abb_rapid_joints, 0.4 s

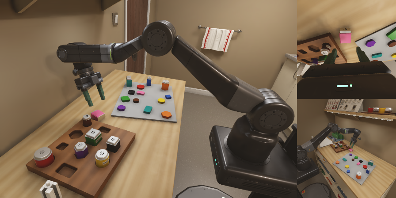R joints 2 71 27 7 104 19, 717 -61 96, -36 14 -92, -35 -94 0, 63. Torso joints 499. Camera 384 537 497, 13 -86 -50, -98 -20 8
MoveAbsJ [2.0,70.6,27.0,7.3,103.8,18.9], vmax, fine, tool0;
g_MoveTo 63.4;
Set_torso [498.6];

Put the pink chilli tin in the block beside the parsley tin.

MoveAbsJ [3.5,78.1,17.8,11.6,111.2,23.4], vmax, fine, tool0;
